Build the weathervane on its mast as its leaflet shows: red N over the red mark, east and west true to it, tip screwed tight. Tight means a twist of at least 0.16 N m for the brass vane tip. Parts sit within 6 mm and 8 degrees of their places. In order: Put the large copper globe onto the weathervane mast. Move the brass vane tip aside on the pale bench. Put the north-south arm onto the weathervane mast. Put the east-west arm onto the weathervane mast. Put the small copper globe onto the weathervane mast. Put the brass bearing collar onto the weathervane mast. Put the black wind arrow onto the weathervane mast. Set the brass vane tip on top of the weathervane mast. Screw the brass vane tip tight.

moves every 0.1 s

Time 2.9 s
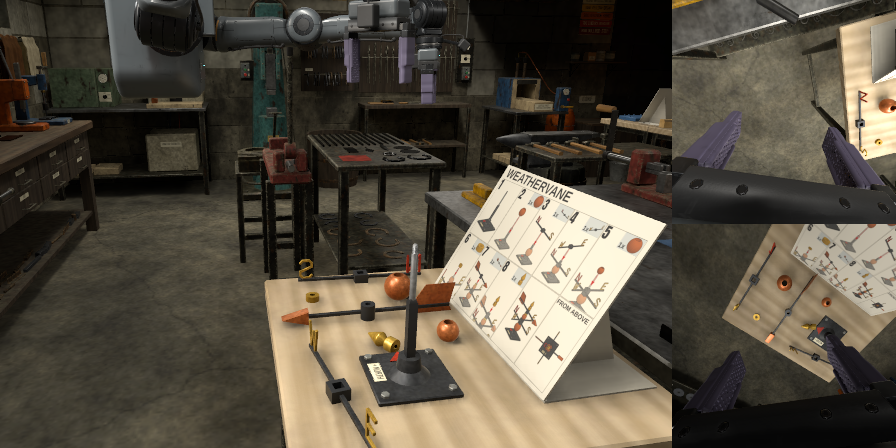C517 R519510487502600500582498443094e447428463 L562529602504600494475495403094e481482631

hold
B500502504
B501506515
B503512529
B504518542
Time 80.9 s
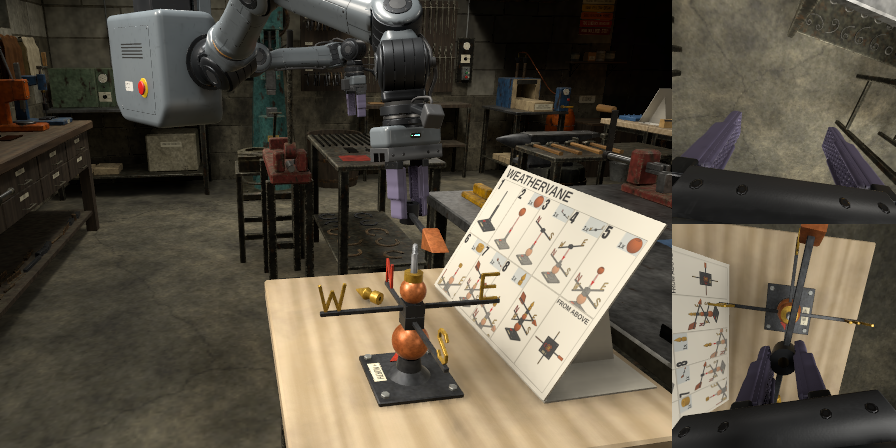C517 R527556435508599485412500452026e468467500 L520548714507600497528495404094e436502697

R503499491499495499500
R501498495
hold
hold
hold
R501499497500499500500
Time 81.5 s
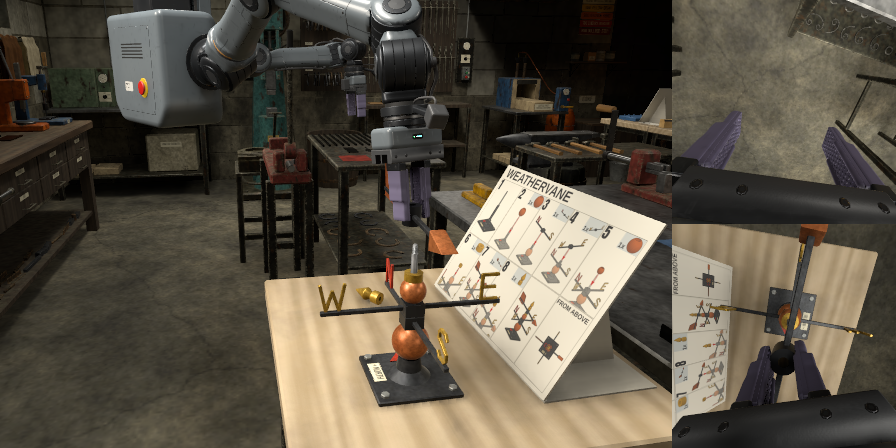C517 R528556434509598485413500450026e469468500 L520548714506600497528495404094e436502697

R501500493
R501501489499499500500
R501502486499498500500
R502503487499498500500
R502505489499498500500
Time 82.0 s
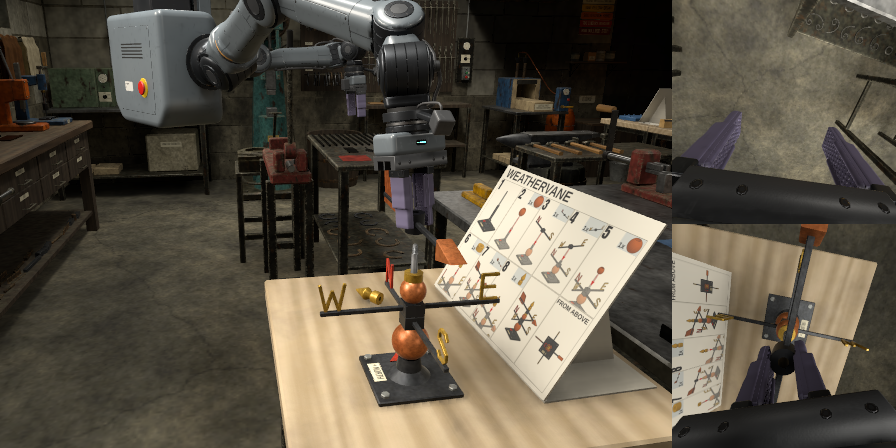C517 R528558428509598485415500447026e473473499 L520549714506600497528495404094e436502697

R501507493
R500508497
R500509499
R500509500
R501508500
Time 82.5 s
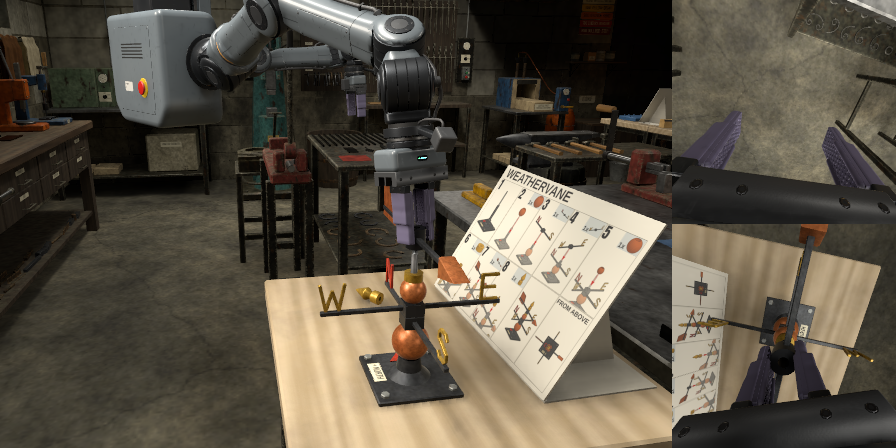C517 R528563426509598485416500446026e474477498 L520548714506600497528495404094e436502697

R500507500
R500505499
R500502499
hold
hold
hold
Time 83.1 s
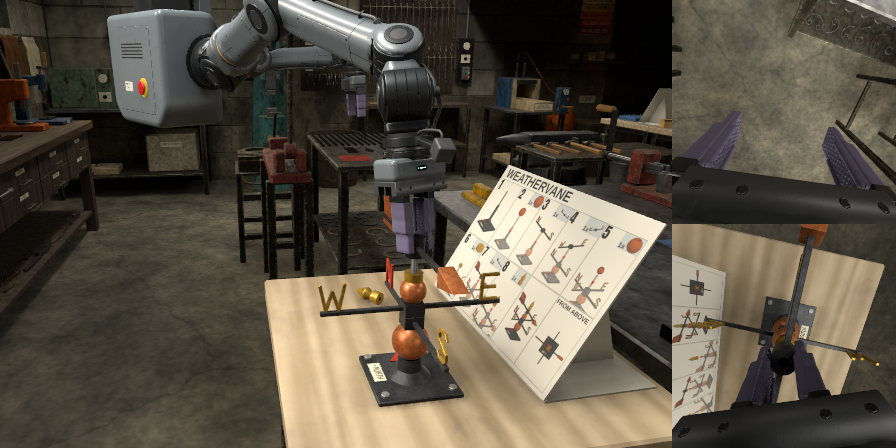C517 R528566426509598485416500446026e474478498 L520548714506600497528495404094e436502697

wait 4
R501500499
R501503499
R500507499
R500509499
R500509499
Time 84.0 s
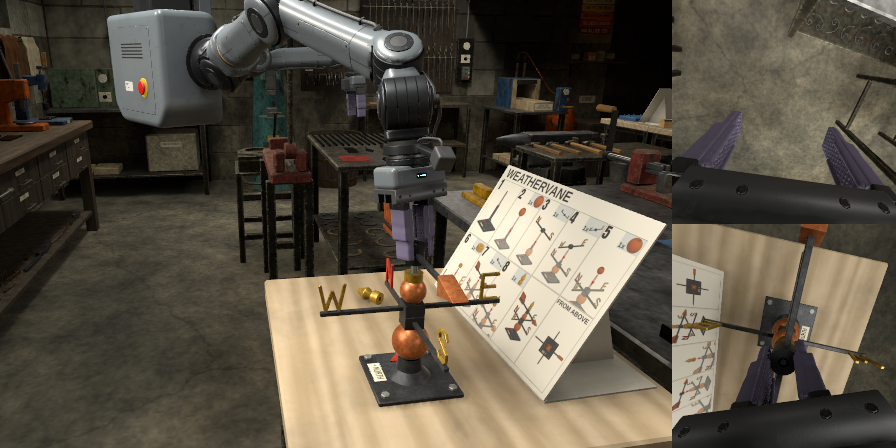C517 R528569426509598485416500446026e475480497 L520548714506600497528495404094e436502697

R501507499
R500505499
R500503499500500500521
hold
hold
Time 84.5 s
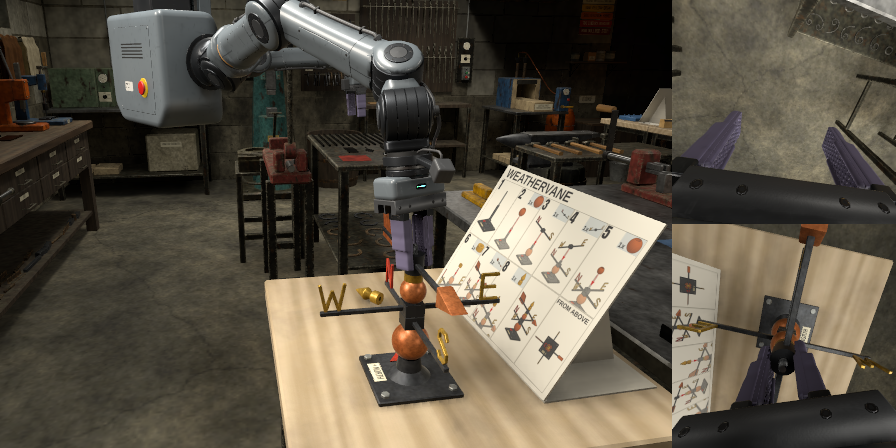C517 R528572426509599485416500446026e475482497 L520548714506600497528495404094e436502697

hold
hold
hold
hold
hold
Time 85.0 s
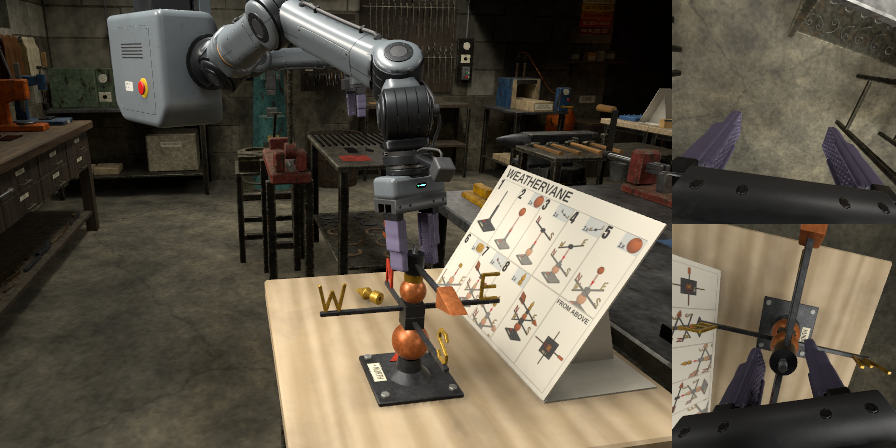C517 R529572426509598485416500446047e475482497 L520549714506600497528495404094e436502697

hold
hold
hold
R500501501
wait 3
R499497501
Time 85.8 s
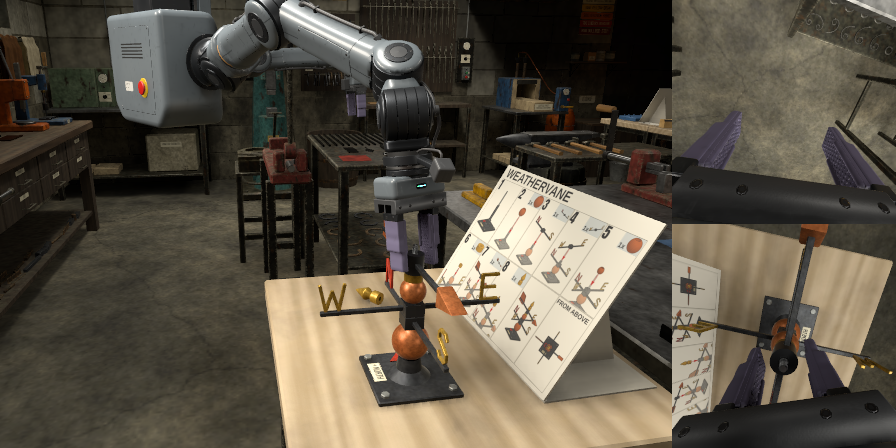C517 R529572426509598485416500446047e475482497 L520549714506600497528495404094e436502697

R499492502
R498485504
R496478507
R494472513
R494469520
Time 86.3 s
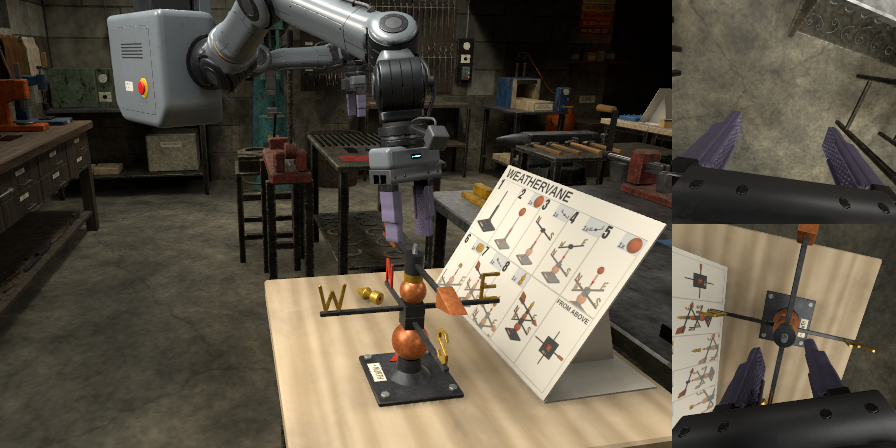C517 R527561431509598485416500446047e470473498 L520549714506600497528495404094e436502697

R493471529500500500500
R492476537
R491484543e470475504
R491491546
R491499548
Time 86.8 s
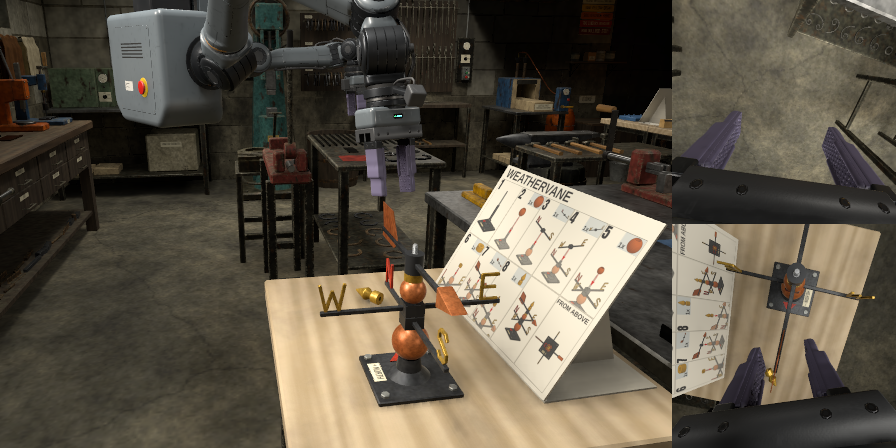C517 R522551453510598484416499446047e455457501 L520548714506600497528495404094e436502697

R491506549
R492512548500499500500
R493517545499498499500
R493523543497497497500
R493528540495496496500
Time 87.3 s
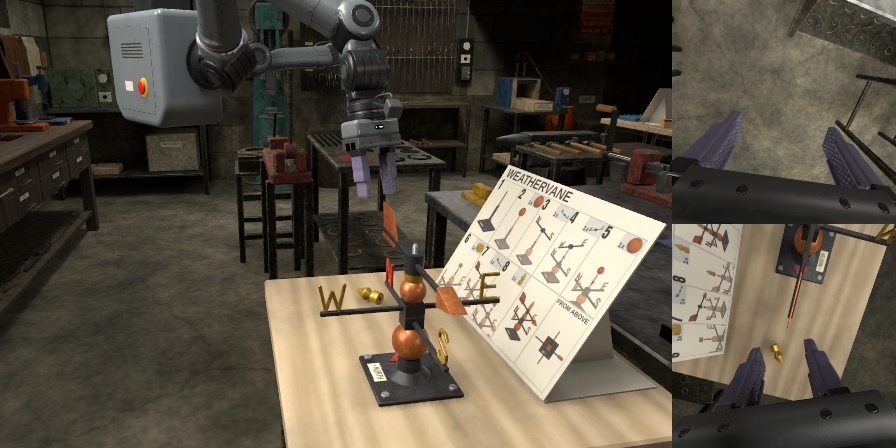C517 R518560478513597480418500443047e445455501 L520548714506600497528495404094e436502697

R494532535493495495500
R496536531492494493500
R497539526492493493500
R497542522492493493500
R498544517492494492500e519525490
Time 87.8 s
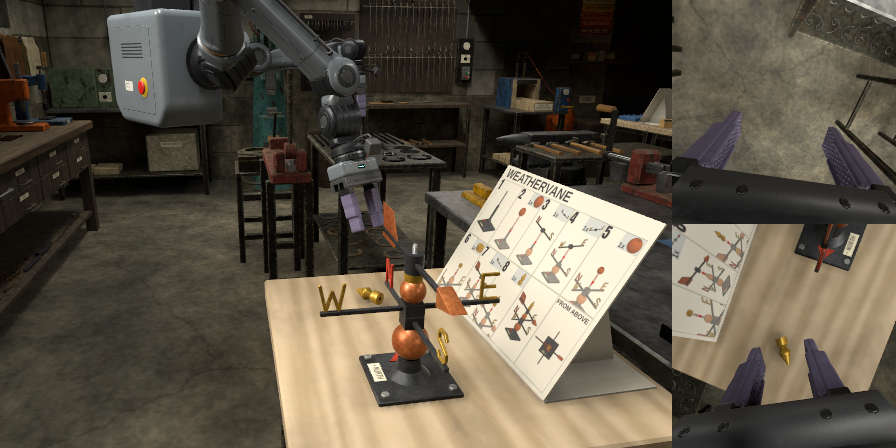C517 R517582493528591468425500434047e449461497 L520548714506600497528495404094e436502697

R498545513492494492500e522528490
R499541509493494493500e523527493
R500535505494495494500e521524495
R500525503495496495500
R499515501497497497500
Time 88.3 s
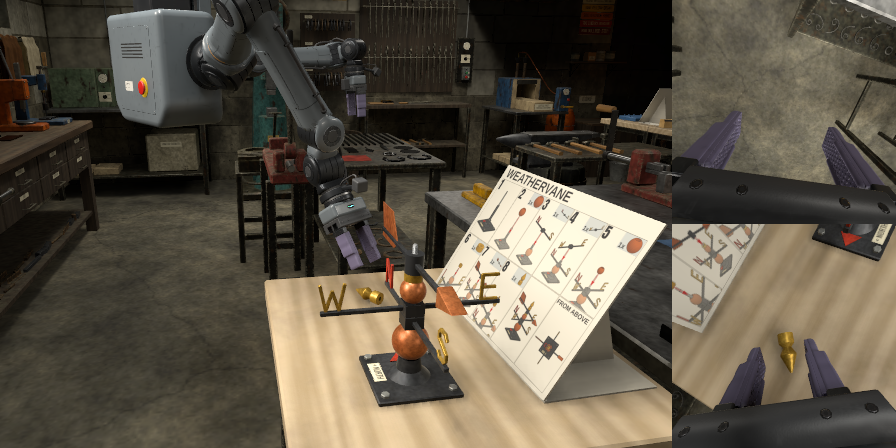C517 R516600497541582461431500427047e461475494 L520548714506600497528495404094e436502697

R499507500
R500502499
hold
hold
R501504500
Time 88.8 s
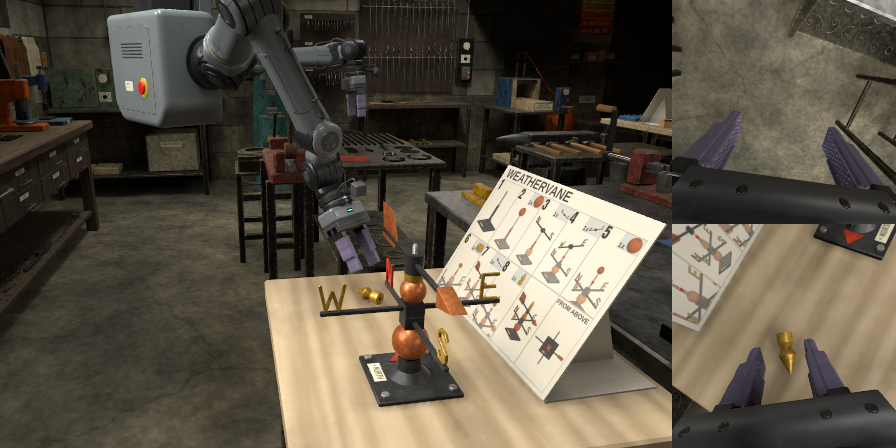C517 R516602497542582461432500427047e462476494 L520549714506600497528495404094e436502697

R502508499
R503514497
R504519496500501500500
R505521496
R505520496
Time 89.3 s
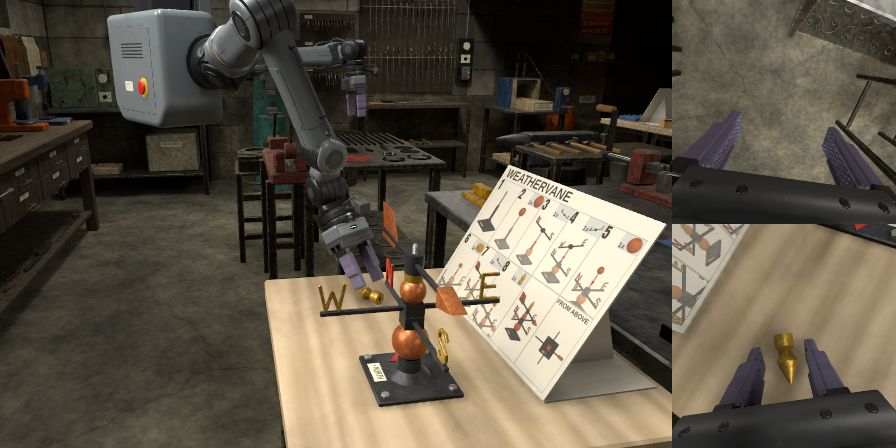C517 R518611495541582461431500427047e469482494 L520548714506600497528495404094e436502697

R504517496
R502514497
R502509498
R501505499
hold
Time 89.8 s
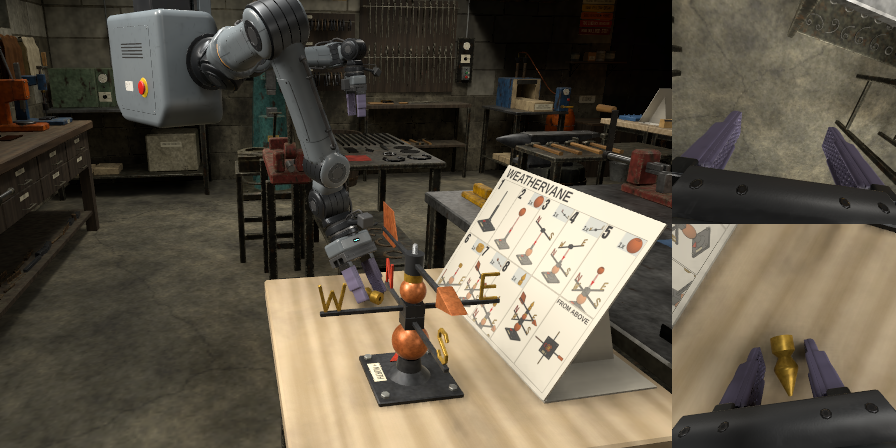C517 R519617494541582461431500427047e474486495 L520548714507600497528495404094e436502697

R500501500
R500500500500500499460
R500500500500500500460
R500500500500500500460
R501500500500500500460
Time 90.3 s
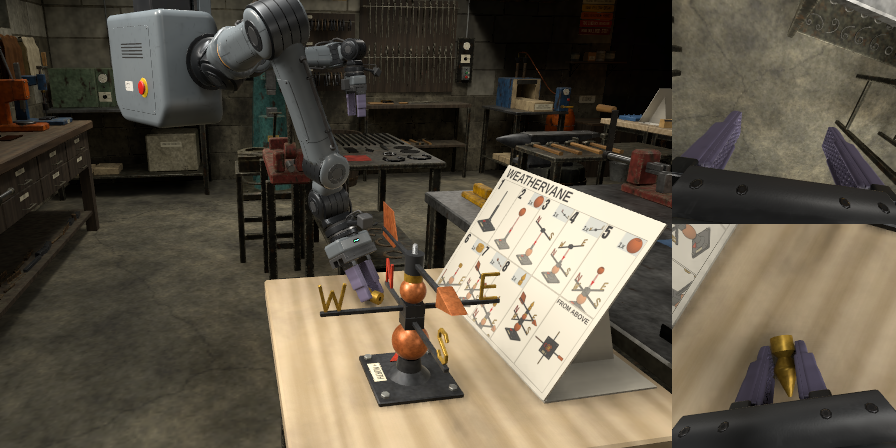C517 R520617494542582461431500427026e474487495 L520548714507600496528495404094e436502697

hold
hold
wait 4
R499497505
R498493510500499501500e493498497
R498488514501497501500
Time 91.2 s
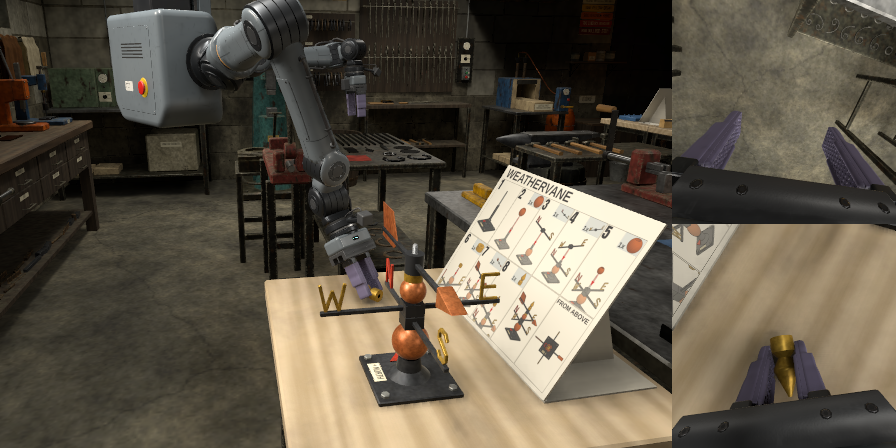C517 R519615496541582461432500427026e473486495 L520548714506600497528495404094e436502697

R497483517502494502500
R497478520504491504500
R498475521505489506500
R498473517505487508500
R498473511505486508500
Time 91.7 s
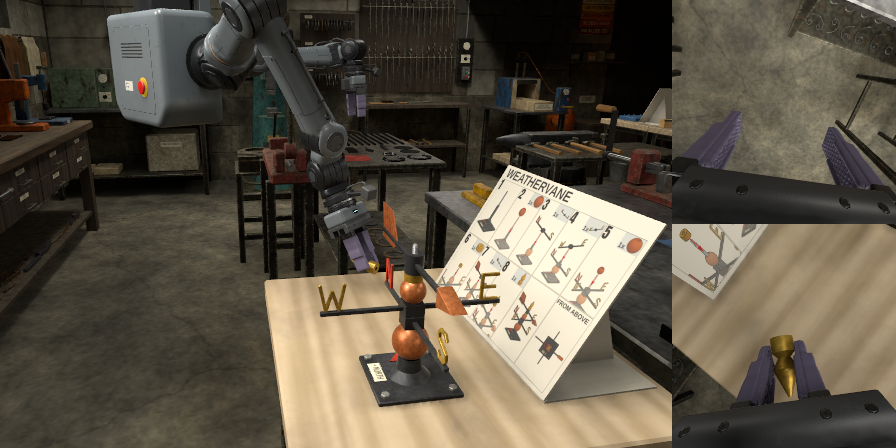C517 R518603507539588474446500416026e463476494 L520548714506600497528495404094e436502697

R499472506505485509500e476477502
R500471503504485509500
R500470501504485509500
R500471498503485510500
R501471495503485510500
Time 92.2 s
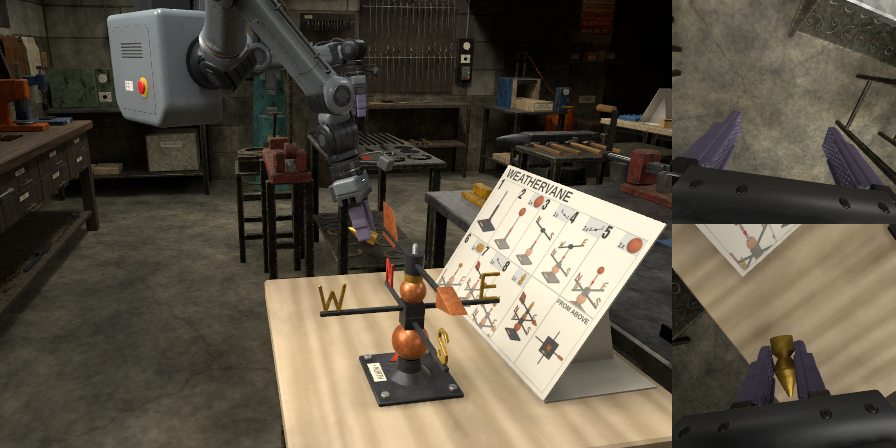C517 R517588508528596491472499404026e453463497 L520549714506600497528495404094e436502697

R502471492502485510500
R502472490501485510500
R502473489501485510500
R502473487501485510500
R502474486500485510500
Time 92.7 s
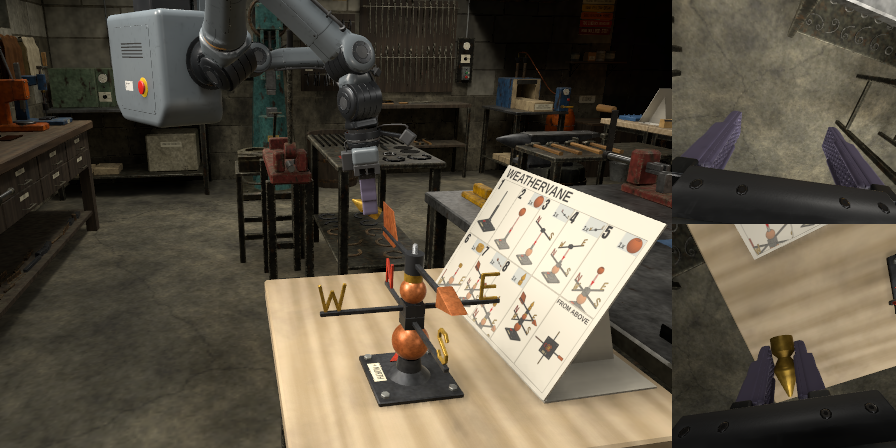C517 R518572503510600500501500400026e453453504 L520549714506600497528495404094e436502697

R502475484499485510500
R502476482498484510500
R502477481498485510500
R503478480497485510500
R503479479497485509500
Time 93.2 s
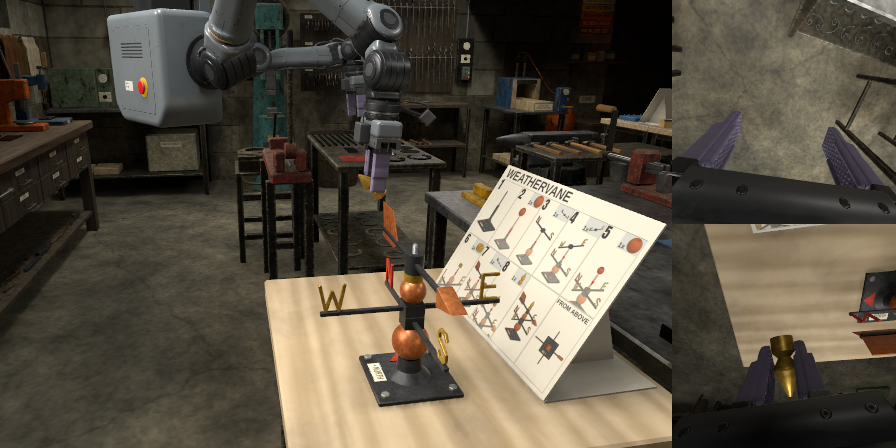C517 R519559493491600497531500405026e463446513 L520549714506600497528495404094e436502697

R503480478496485509500
R503481476495485509500
R504483476495485509500
R503485474494485509500
R503486473494485508500
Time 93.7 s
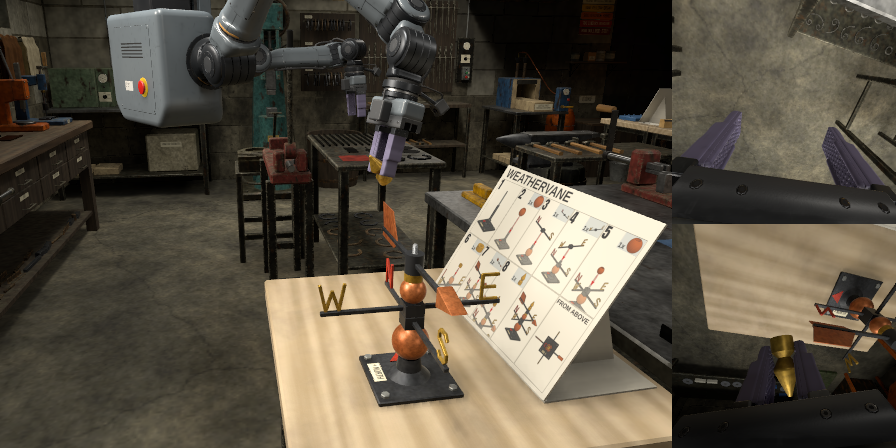C517 R520549479476596483557500418026e477443525 L520548714506600497528495404094e436502697

R504487472493485508500
R504489472493485508500
R504491472493485507500
R505493471492485506500
R505495470491485506500
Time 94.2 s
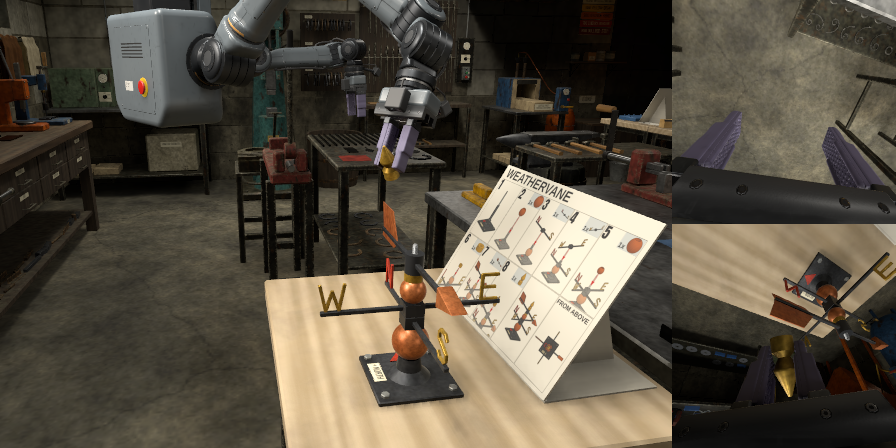C517 R522544464470588463578500438026e488445533 L520548714506600497528495404094e436502697

R504498470491485505500
R504500470491484505500
R505502470491484504500
R505504470490485503500
R505506471490485503500
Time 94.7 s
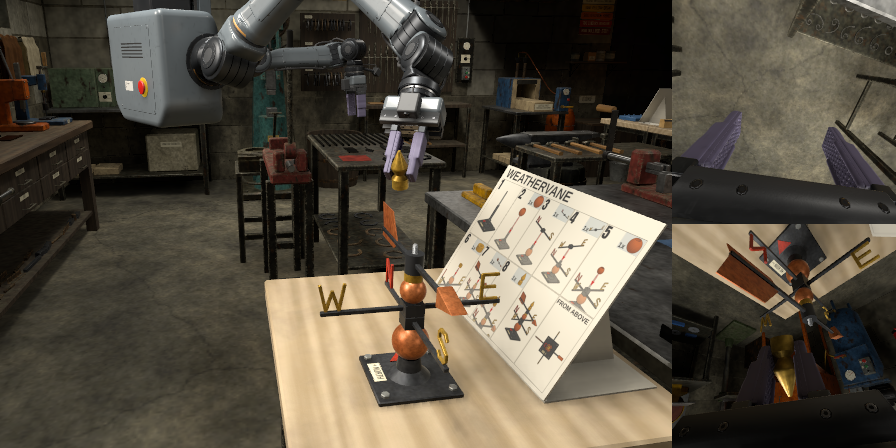C517 R525544447477577441593500463026e494450535 L520548714507600497528495404094e436502697

R504509472490485503500e504510493
R505510473490485502500e504511492
R504512474490485501500
R504513475490485501500
R504513479491487500500
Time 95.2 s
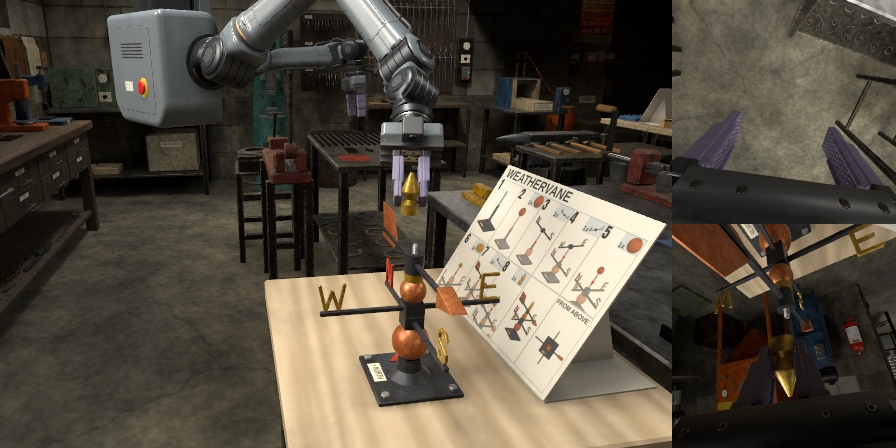C517 R527550432493564423600500491026e497456531 L520548714507600496528495404094e436502697

R503510483493490499500
R502507489495493499500
R501505493497495500500
hold
R500500499
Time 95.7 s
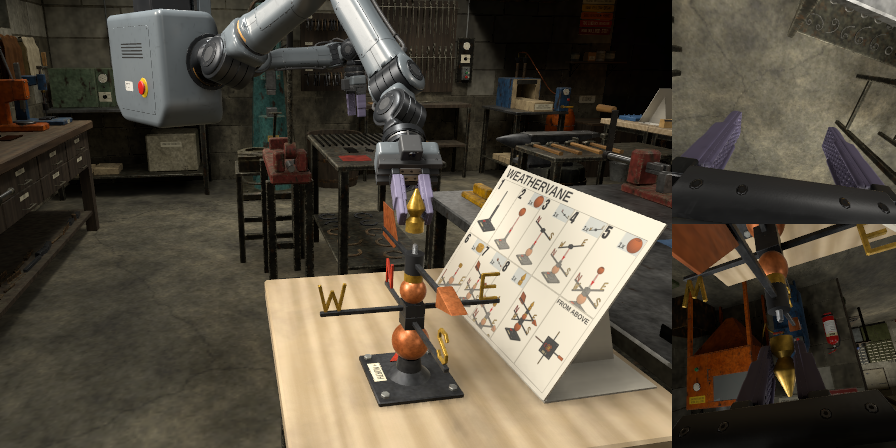C517 R528554426503557418600500504026e498460528 L520548714506600497528495404094e436502697

hold
hold
R501501500
R501502500
R501504499499500499500
R501505499
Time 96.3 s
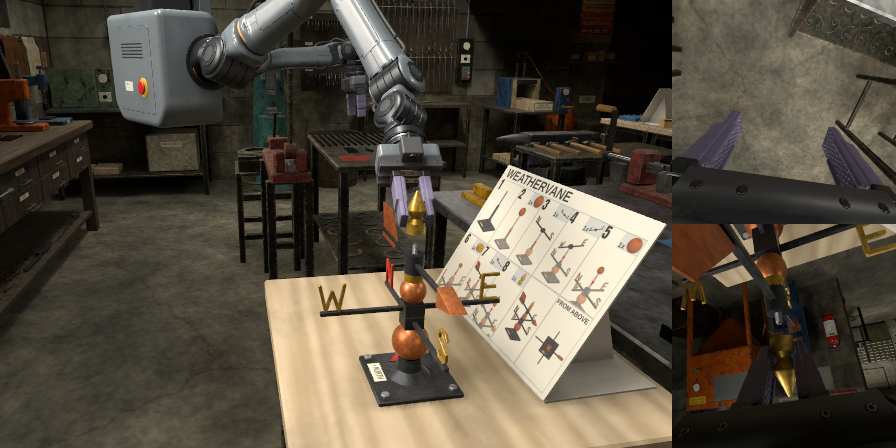C517 R528555426503557418600499503026e499461528 L520548714506600497528495404094e436502697

R500505500
R501505500
R501506500
R500505500
R500504500
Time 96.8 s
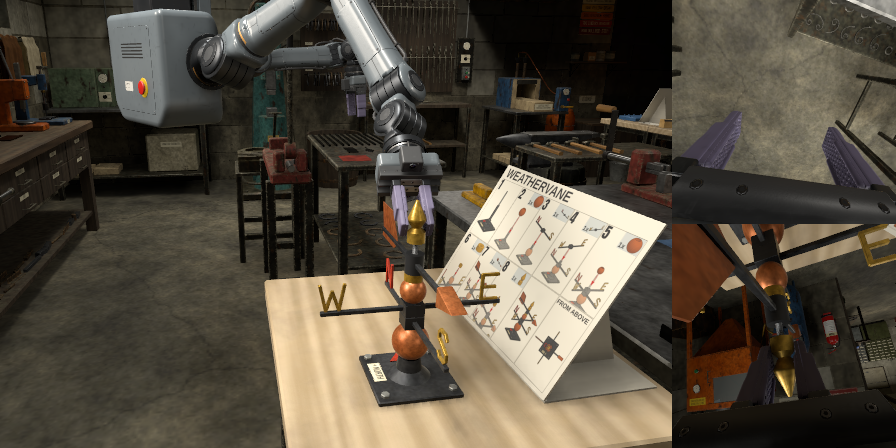C517 R529558426503557418600499503026e499463527 L520548714506600497528495404094e436502697

R500504500
R500503500
hold
R501500500
hold
hold
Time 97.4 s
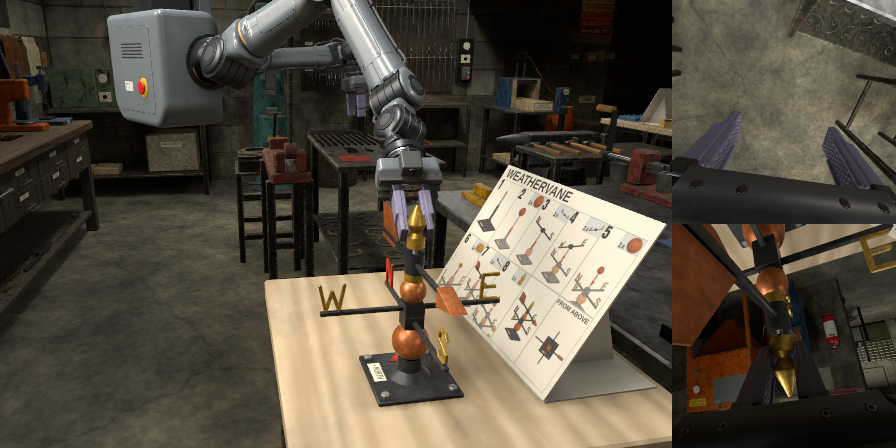C517 R529560426503557418600499504026e500465526 L520548714506600497528495404094e436502697

hold
R500501499
R500502499
R500502500
R500502500
R500502500
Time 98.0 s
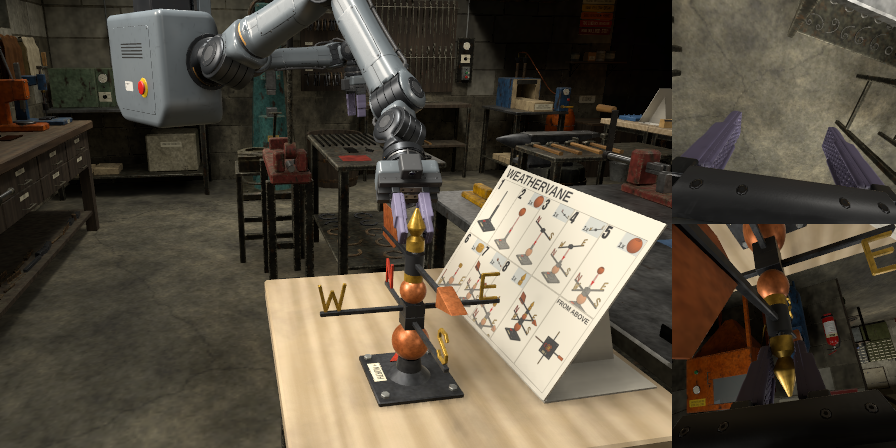C517 R529561426503557418600499504026e500465526 L520549714506600496528495404094e436502697

hold
hold
R500501500500500500521
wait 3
R500501500
hold
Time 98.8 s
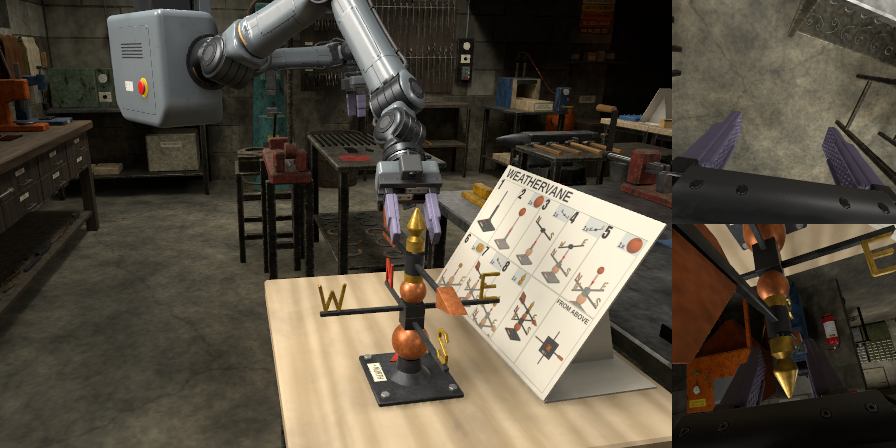C517 R529561426503557418600499504047e500465526 L520549714506600496528495404094e436502697

R500500500501500500500
R500500500503500500500
R500501500507500500500
R500502500512500501500
R500502500515500501500
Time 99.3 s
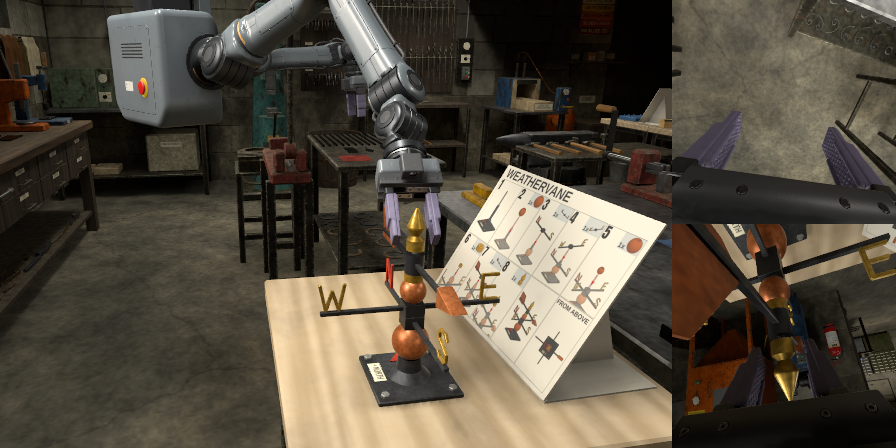C517 R529562426503565424600499503047e498464525 L520548714507600496528495404094e436502697

R500501500516500501500
R500502501517500501500
R500502501517500501500
R500502500517500501500
R500502500517499501500
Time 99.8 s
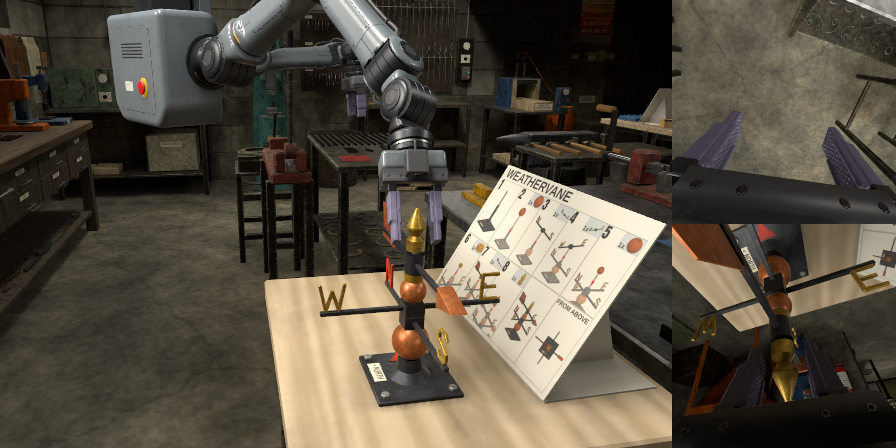C517 R529563426502586449600500503047e492463519 L520548714507600496528495404094e436502697

R500503501517499500500
R500502501517500500500
R500502500517500501500
R500501500516500501500
R499502501516500501500
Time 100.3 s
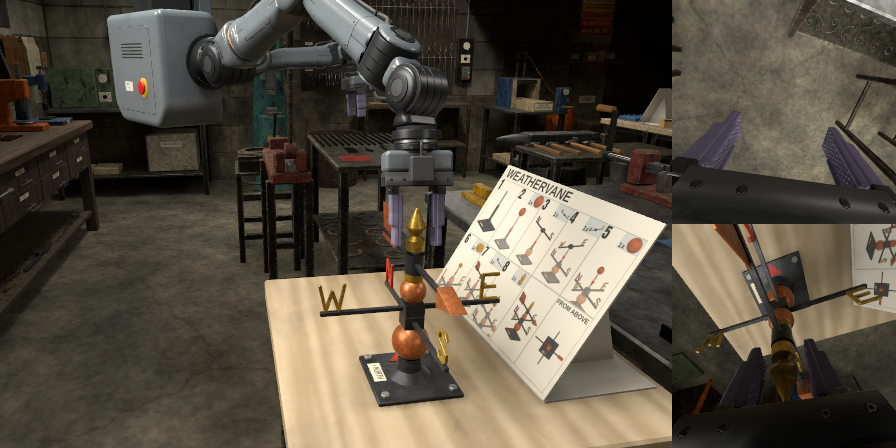C517 R529564426501598479600500504047e486471508 L520548714507600496528495404094e436502697

R499502501516500501500
R500502500513500501500
R501501500509500500500
R500501501505495500493
R500500501502485500500
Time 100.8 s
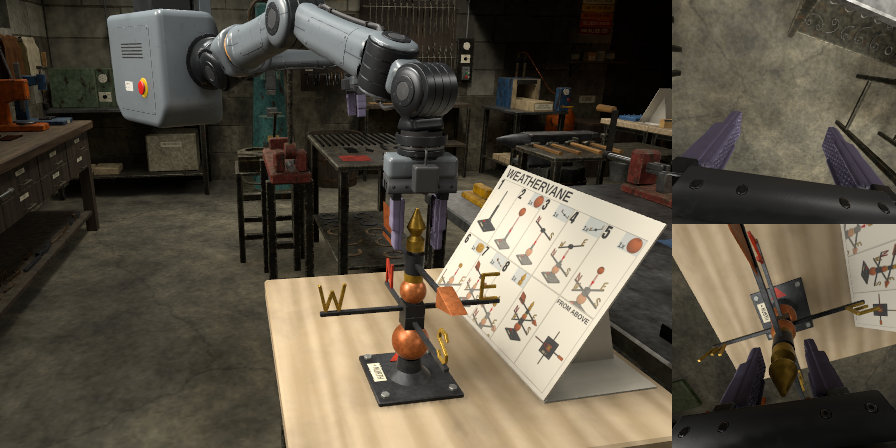C517 R529565427500600500600500507047e482484501 L520548714507600496528495404094e436502697

R500500500500477500500
R500500499500473500500
R500500500500478500500
R500500500500490500500
hold
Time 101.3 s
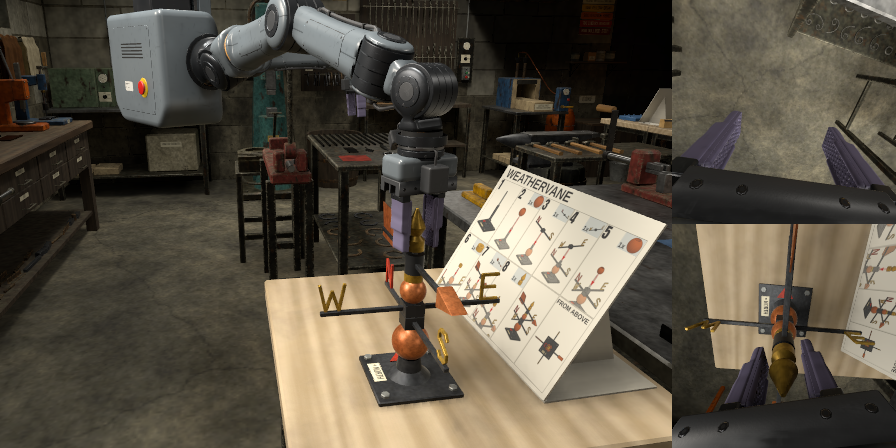C517 R529565427500600500590500543040e482486500 L520548714506600496528495404094e436502697

hold
hold
hold
R500500500500500500461
hold
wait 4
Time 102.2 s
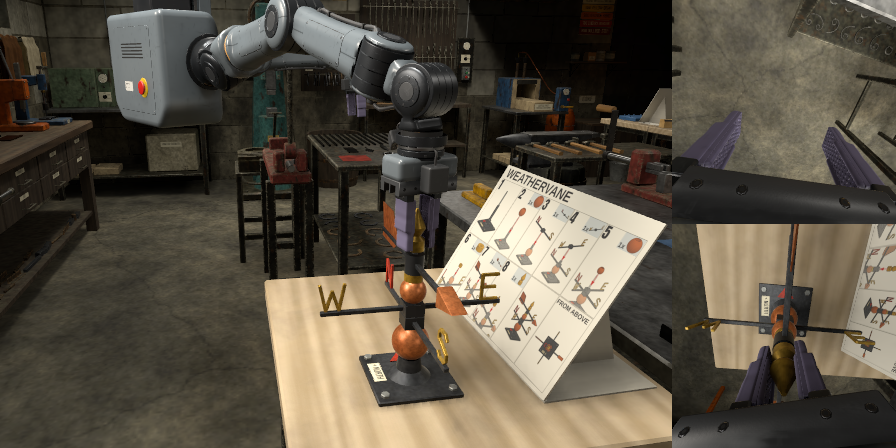C517 R528565427500600500590500543026e482486500 L520549714506600496528495404094e436502697

hold
hold
R500500500500507500500
R500500500500519500500
R500500500500532500500
R500500500500544500500
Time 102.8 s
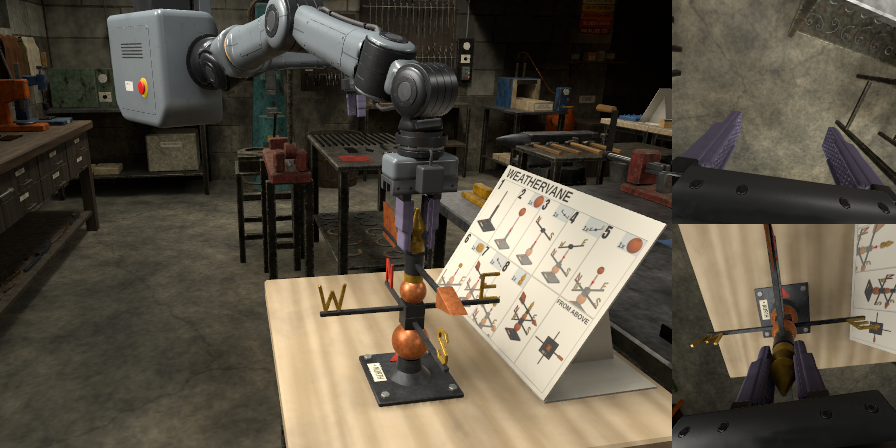C517 R528565427500600500599500516026e482485500 L520548714506600497528495404094e436502697

R500500500500550500500
R501500500500550500500
R501500500500550500500
R500500500500551500500
R500500500500551500500
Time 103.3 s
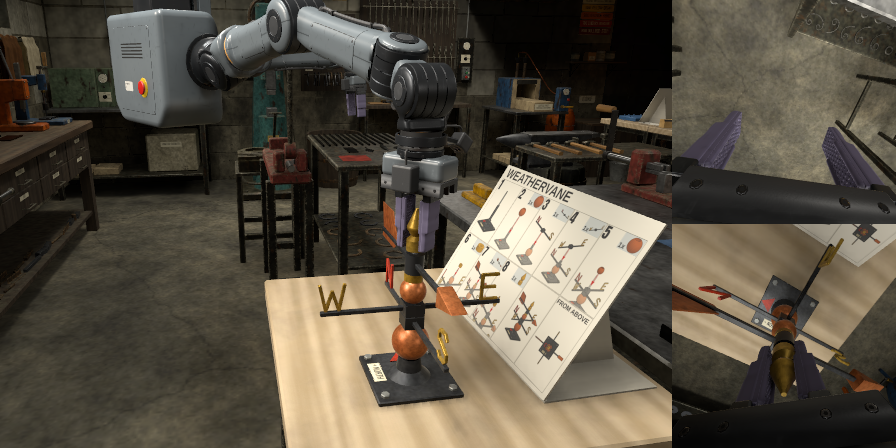C517 R528565427500600500569500428026e483486501 L520548714506600497528495404094e436502697

R500500500500551500500
R500500500500550500500e507516502
R501500500500550501500
R501500500500551500500
R500500500500551500500
